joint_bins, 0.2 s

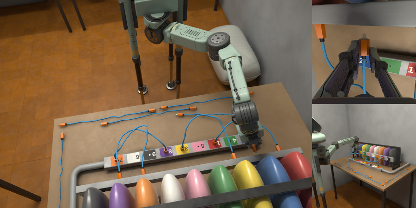R joints -46 105 92 55 -83 -93 -8, 879 277 152, 11 33 -94, 2 -94 -34, 17. Torso joints 599. Base. Camera 1200 -120 1078, -53 4 -85, 16 99 -5

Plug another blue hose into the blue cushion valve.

129 128 128 127 128 128 129 1 128 128 128 128
